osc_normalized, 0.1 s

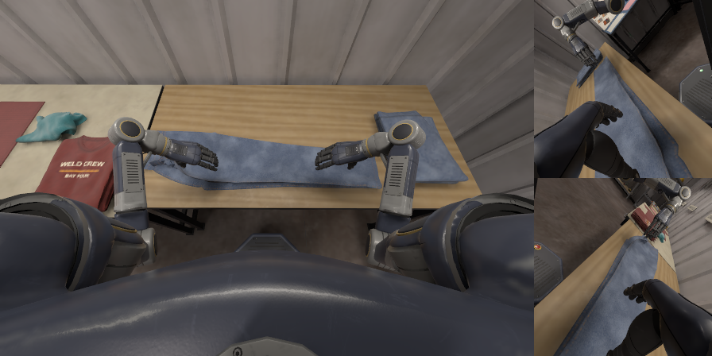R 397 -247 953, 15 1 -99, 2 100 1, 96, tips 15 -12 123, 21 106 124, 4 106 126, -13 107 122, -28 104 102. L 398 251 953, 15 -3 -99, 6 100 -2, 96, tips 15 13 123, 21 -106 124, 4 -107 126, -13 -107 121, -27 -103 103. Base. Head 0 66. Camera 92 0 1537, 41 0 -91, 0 -100 0

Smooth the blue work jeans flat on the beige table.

[0.074, -0.065, 0.045, 0.000, 0.000, 0.000, -1.00, 0.000, 0.000, 0.000, 0.000, 0.000, 0.000, 0.000, 0.000, 0.000, 0.000, 0.000, 0.000, 0.000, 0.000, 0.000, 0.077, 0.062, 0.046, 0.000, 0.000, 0.000, -1.00, 0.000, 0.000, 0.000, 0.000, 0.000, 0.000, 0.000, 0.000, 0.000, 0.000, 0.000, 0.000, 0.000, 0.000, 0.000, 0.000, 0.000, 0.000, 0.000, 0.000]
